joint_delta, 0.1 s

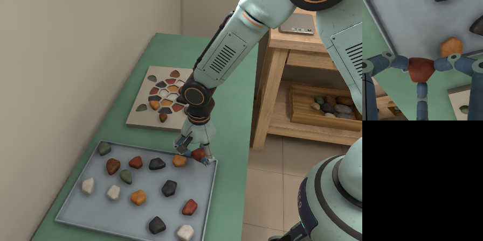R joints 15 29 120 2 28 37, 405 -113 65, 0 0 -100, 59 -81 0, 42, tips 0 -31 135, 24 14 132, -25 14 132. Torso joints 322. Base. Camera 381 474 765, 9 -72 -69, -99 -11 -1

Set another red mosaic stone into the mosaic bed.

R545517445502538324485t500508497i490494494m512495494
